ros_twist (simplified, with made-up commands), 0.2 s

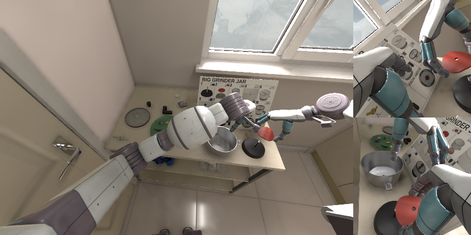R 467 -489 937, -22 19 -96, 74 67 -4, 71, tips 21 12 153, 34 103 155, 9 103 155. L 539 -368 970, 12 -15 -98, -63 75 -20, 119, tips 21 14 152, 30 -130 154, 6 -130 154. Base. Camera 143 -6 1511, 63 -5 -78, -7 -100 0

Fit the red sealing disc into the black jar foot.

right_twist: {linear: {x: -0.047, y: 0.066, z: -0.018}, angular: {x: -0.11, y: 0.09, z: 0.00}}
right_gripper: {position: 0.068}
right_thumb: {thumb_x: 0.000, thumb_y: 0.000, thumb_z: 0.000}
right_index: {index_x: 0.000, index_y: 0.000, index_z: 0.000}
right_middle: {middle_x: 0.000, middle_y: 0.000, middle_z: 0.000}
left_twist: {linear: {x: 0.000, y: 0.000, z: 0.000}, angular: {x: 0.00, y: 0.00, z: 0.00}}
left_gripper: {position: 0.119}
left_thumb: {thumb_x: 0.000, thumb_y: 0.000, thumb_z: 0.000}
left_index: {index_x: 0.000, index_y: 0.000, index_z: 0.000}
left_middle: {middle_x: 0.000, middle_y: 0.000, middle_z: 0.000}
cmd_vel: {linear: {x: 0.000, y: 0.000}, angular: {z: 0.00}}
